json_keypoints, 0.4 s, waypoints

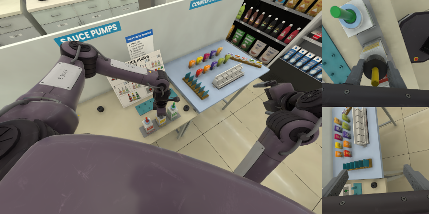R 494 -290 1192, 64 0 -77, -58 -65 -49, 110. L 435 123 922, 0 0 -100, -94 -35 0, 43. Base. Camera 119 21 1580, 47 16 -87, 31 -95 0
{"right": {"points": [416.4, -289.8, 1283.5, 531.3, -247.2, 1223.3, 455.9, -332.1, 1159.9]}, "left": {"points": [434.2, 123.4, 1042.4, 405.4, 111.9, 922.3, 464.1, 133.9, 922.5]}, "base": [0.0, 0.0, 0.000]}

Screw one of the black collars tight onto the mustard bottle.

{"right": {"points": [416.4, -289.8, 1283.4, 531.3, -247.2, 1223.2, 456.0, -332.1, 1159.8]}, "left": {"points": [432.6, 122.7, 1041.6, 406.8, 135.4, 921.7, 457.9, 110.6, 921.5]}, "base": [0.0, -0.1, 0.000]}
